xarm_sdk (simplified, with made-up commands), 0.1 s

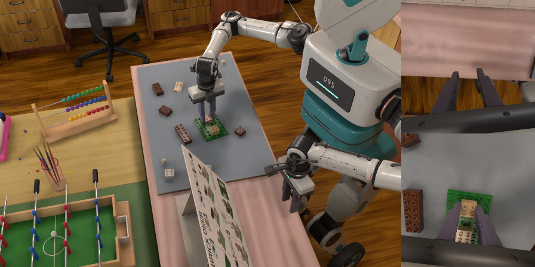R 397 -343 857, 0 0 -100, -99 13 0, 30. L 420 180 927, 0 0 -100, -16 -99 0, 37. Base. Camera 1040 728 2112, -34 -59 -73, -85 52 -3
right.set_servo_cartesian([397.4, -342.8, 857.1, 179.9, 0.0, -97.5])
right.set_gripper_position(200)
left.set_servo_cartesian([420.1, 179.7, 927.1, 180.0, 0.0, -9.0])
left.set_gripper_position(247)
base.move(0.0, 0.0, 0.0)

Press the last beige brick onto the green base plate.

right.set_servo_cartesian([397.4, -342.8, 857.0, 179.9, 0.0, -97.5])
right.set_gripper_position(360)
left.set_servo_cartesian([420.3, 179.6, 926.8, 180.0, 0.1, -9.0])
